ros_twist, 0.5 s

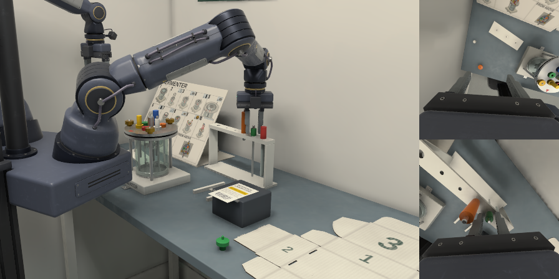R 544 -389 938, 0 0 -100, 47 -88 0, 27. L 462 184 1072, 0 0 -100, -13 -99 0, 82. Base. Camera -710 -932 1290, 84 47 -27, 49 -87 0

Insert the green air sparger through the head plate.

right_twist: {linear: {x: 0.000, y: 0.001, z: -0.001}, angular: {x: 0.00, y: 0.00, z: 0.00}}
right_gripper: {position: 0.000}
left_twist: {linear: {x: 0.000, y: 0.000, z: 0.000}, angular: {x: 0.00, y: 0.00, z: 0.00}}
left_gripper: {position: 0.082}
cmd_vel: {linear: {x: 0.000, y: 0.000}, angular: {z: 0.000}}
